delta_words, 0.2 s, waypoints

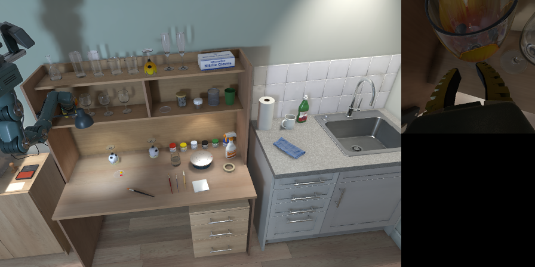R -900 915 1547, -32 79 52, 86 1 51, 37. Base. Camera 2132, -3 58 81, 100 5 0

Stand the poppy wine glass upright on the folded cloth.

R right 2 down 3 away 10 tipaway 3 cw 8 close 1
